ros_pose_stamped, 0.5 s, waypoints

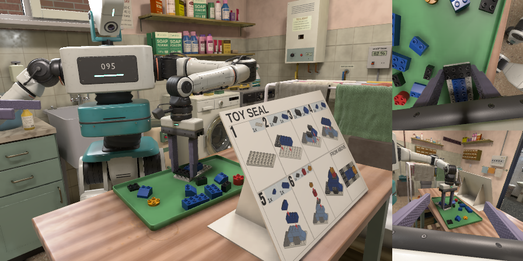R 424 -192 257, 9 99 -7, 100 -9 0, 128. L 408 214 31, 0 0 -100, -75 -66 0, 62. Base. Camera 1170 96 358, -95 20 -25, 22 98 -4
right_pose: {position: {x: 0.4236, y: -0.1919, z: 0.2573}, orientation: {x: -0.540, y: -0.494, z: -0.504, w: 0.459}}
right_gripper: {position: 0.1280}
left_pose: {position: {x: 0.4077, y: 0.2138, z: 0.0314}, orientation: {x: 0.912, y: -0.411, z: 0.000, w: 0.001}}
left_gripper: {position: 0.0625}
base: {forward: 0.0000, left: 0.0000, turn_left: 0.000}

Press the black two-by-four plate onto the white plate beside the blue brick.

right_pose: {position: {x: 0.4235, y: -0.1918, z: 0.2573}, orientation: {x: -0.540, y: -0.494, z: -0.504, w: 0.459}}
left_pose: {position: {x: 0.4075, y: 0.2146, z: 0.0223}, orientation: {x: 0.911, y: -0.411, z: 0.000, w: 0.001}}
left_gripper: {position: 0.0525}
base: {forward: -0.0001, left: 0.0000, turn_left: 0.000}
